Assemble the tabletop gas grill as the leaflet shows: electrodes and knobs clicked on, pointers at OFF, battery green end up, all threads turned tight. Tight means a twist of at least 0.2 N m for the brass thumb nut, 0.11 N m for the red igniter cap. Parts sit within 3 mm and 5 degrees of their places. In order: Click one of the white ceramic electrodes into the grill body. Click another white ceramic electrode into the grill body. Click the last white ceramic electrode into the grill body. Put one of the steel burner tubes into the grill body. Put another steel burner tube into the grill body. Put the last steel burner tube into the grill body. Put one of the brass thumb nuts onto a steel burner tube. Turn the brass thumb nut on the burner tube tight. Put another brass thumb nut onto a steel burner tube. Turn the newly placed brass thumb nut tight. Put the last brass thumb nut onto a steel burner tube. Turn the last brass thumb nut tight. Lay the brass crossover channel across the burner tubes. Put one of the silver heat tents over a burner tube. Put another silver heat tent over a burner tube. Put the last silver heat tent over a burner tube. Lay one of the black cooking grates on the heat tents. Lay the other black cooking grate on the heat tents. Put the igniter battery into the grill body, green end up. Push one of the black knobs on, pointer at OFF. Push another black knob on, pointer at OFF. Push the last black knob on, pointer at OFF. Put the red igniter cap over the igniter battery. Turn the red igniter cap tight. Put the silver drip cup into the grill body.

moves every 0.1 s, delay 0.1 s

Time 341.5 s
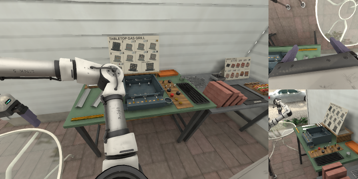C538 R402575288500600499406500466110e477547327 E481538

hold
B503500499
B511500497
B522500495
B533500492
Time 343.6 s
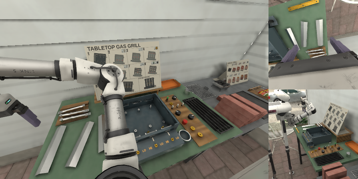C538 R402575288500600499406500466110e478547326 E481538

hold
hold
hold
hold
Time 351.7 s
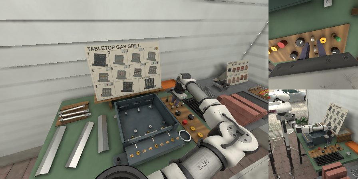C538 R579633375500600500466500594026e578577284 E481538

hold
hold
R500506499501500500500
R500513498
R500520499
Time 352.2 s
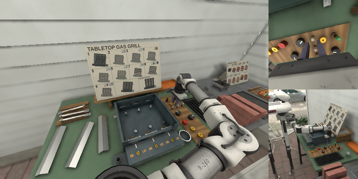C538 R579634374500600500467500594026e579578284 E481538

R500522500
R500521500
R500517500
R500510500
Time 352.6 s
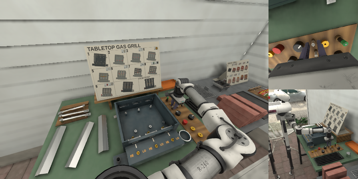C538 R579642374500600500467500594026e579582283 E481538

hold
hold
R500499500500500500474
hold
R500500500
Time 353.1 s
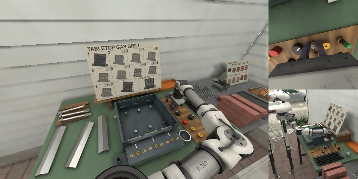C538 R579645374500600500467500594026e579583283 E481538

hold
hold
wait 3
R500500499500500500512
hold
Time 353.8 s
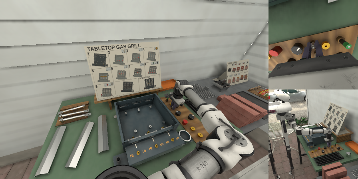C538 R579645374500600500467499594015e579583283 E481538

hold
R500500500
hold
hold
R500494500
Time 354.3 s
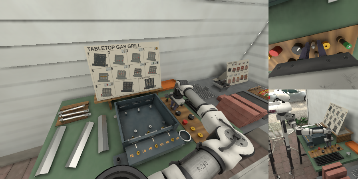C538 R579645374500600500467499594027e579583283 E481538

R500486500
R500480500
R500478500
R501479501
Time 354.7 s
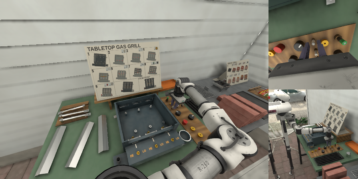C538 R579639374500600501467499594027e579581283 E481538

R501483500499500500500
R500490500
hold
hold
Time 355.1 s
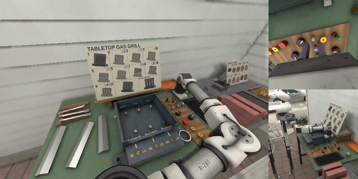C538 R579633374500600500467500594027e579577283 E481538

hold
R500507500
R499514500
R499520500
R500523500
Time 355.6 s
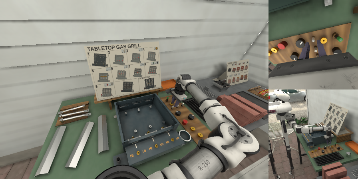C538 R579636374500600500467500594027e579578284 E481538

R500522500
R500517500
R500509500
hold
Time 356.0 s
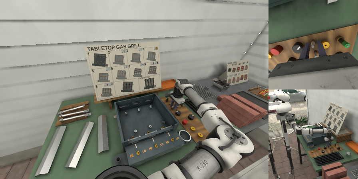C538 R579644374500600500467500594027e579582284 E481538

hold
R500500500501500500474
hold
R500500500500500500500
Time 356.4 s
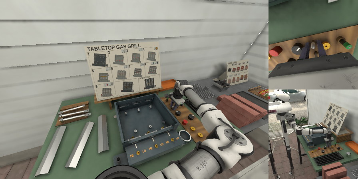C538 R579645374500600500467500594027e579583283 E481538

hold
hold
hold
hold
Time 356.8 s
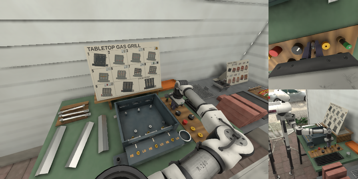C538 R579645374500600500467500594015e579583283 E481538

hold
R500500500500500500512
hold
hold
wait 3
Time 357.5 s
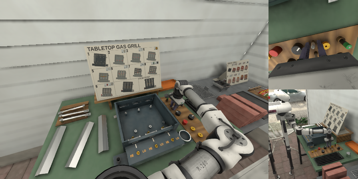C538 R579645374500600500467500594027e579583283 E481538

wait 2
R500493500
R500486500
R500480500
R500478500
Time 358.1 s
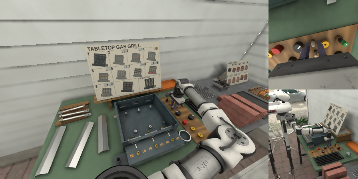C538 R579641374500600500467500594027e579581283 E481538

R501478500
R501483500
R500490500
hold
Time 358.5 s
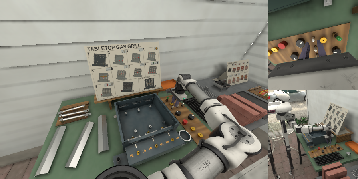C538 R579633374500600500467500594027e579577283 E481538

R500500500
hold
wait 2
R500506500
R499513500
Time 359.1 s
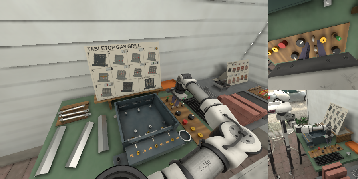C538 R579633374500600500467500594027e579577283 E481538

R499520500
R500523500
R500521499e501514501
R500516500
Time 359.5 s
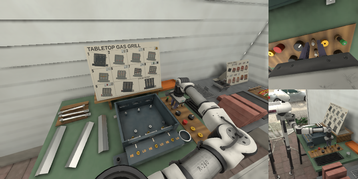C538 R579641374500600500467500594027e579580283 E481538

R500509500
hold
hold
R500500500500500500474
hold
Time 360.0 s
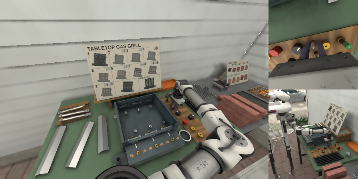C538 R579644374500600500467500594027e579583283 E481538

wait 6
R500500500500500500512
hold
hold
hold
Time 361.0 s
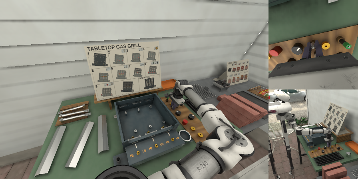C538 R579644374500600500467500594015e579583283 E481538

hold
hold
hold
hold
R499497499
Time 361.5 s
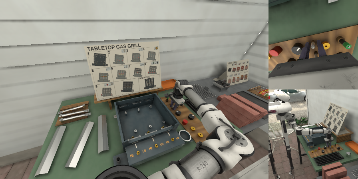C538 R579644374500600500467500594027e579583283 E481538

R498494499499500500474
hold
R499498500
hold
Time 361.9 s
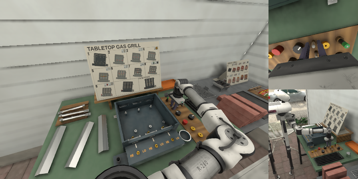C538 R578643374500600499467501594027e579582283 E481538

hold
hold
hold
hold
R500491500
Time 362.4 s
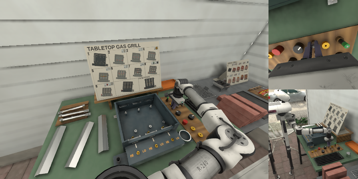C538 R578643374500600499467501594011e579582283 E481538

R499481499
R496469494
R491461488
R483458478
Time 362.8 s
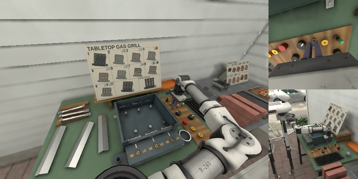C538 R577633372500600500467500594011e579578282 E481538

R476458470500500500500
R473459466
R472459465
R472459465
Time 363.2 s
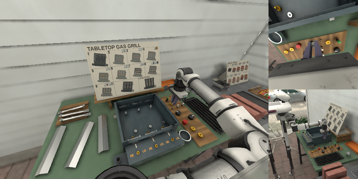C538 R567616360501600500467500594011e582569272 E481538

R473459466
R475463468
R478468472e498478480
R483479478e496476481
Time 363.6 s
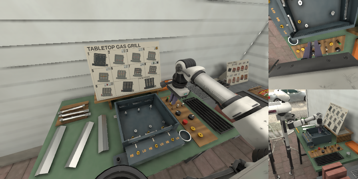C538 R557600346501600500467500594011e583560262 E481538

R487491483e497483485
R490510488e501499489
R492526491e504510492
R495542494500500501500
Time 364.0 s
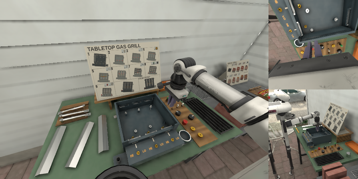C538 R552599339501600500467501594011e582554256 E481538

R497552495
R498554497
R498550498
R499538499
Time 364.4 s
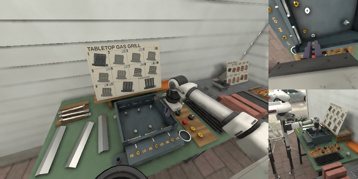C538 R550620337500600500467500594011e585564253 E481538

R500526500
R500513500
hold
R500500500
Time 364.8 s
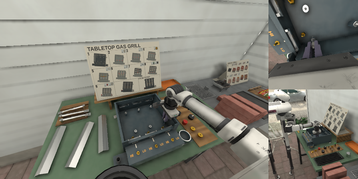C538 R550630337500600500467500594011e586569254 E481538

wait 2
R499504500
R499509500
R499511500
R500510500
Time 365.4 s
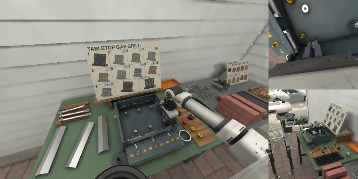C538 R550632337500600500467500594011e586570254 E481538

hold
R500502500
hold
hold
R500504500
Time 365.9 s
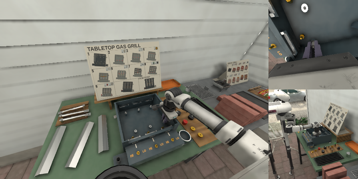C538 R550634337500600500467500594011e586572254 E481538

R500509500
R500512500
R500513500
R499513500
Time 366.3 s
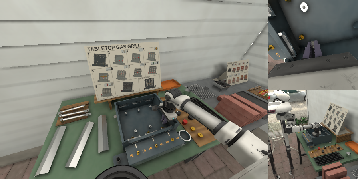C538 R550636337500600500467500594011e586573254 E481538

hold
hold
R500506500
R500499500
R499498500
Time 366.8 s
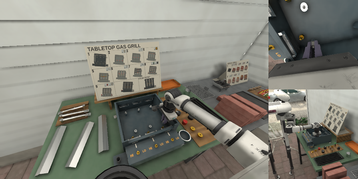C538 R550636337500600500467500594011e586572254 E481538

hold
hold
R500499500500500500510
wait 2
R499500500
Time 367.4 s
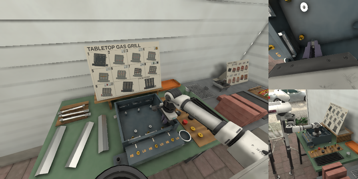C538 R550636337500600500467500594011e586572254 E481538

hold
R500500500
hold
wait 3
R500491500
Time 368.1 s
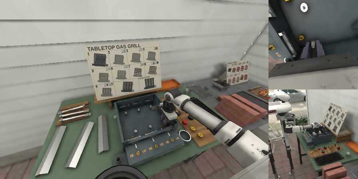C538 R550636337500600500467500594021e586572254 E481538

R500480500
R500469500
R501462501
R502451502
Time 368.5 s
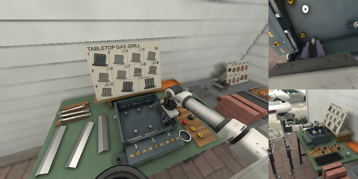C538 R550628337500600500467500594021e586568254 E481538

R503444503500500500506
R506448506
R509460509
R514479513
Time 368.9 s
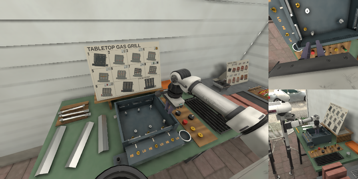C538 R551607338500600500467500594021e584558254 E481538

R518498517
R525514524
R531525530
R537531535
